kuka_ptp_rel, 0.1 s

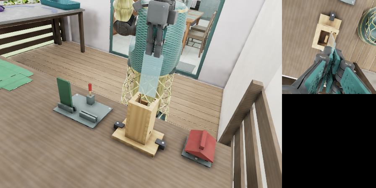R joints 153 -1 30 86 -12 -70 136, 728 50 1206, 0 0 -100, -97 24 0, 2. Torso joints 562. Camera 1294 88 1413, -82 -9 -56, -19 97 12

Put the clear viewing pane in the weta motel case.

PTP_REL {A1 -0.02, A2 -0.03, A3 -0.05, A4 0.26, A5 0.01, A6 0.30, A7 0.01}
GRIP(0.0)
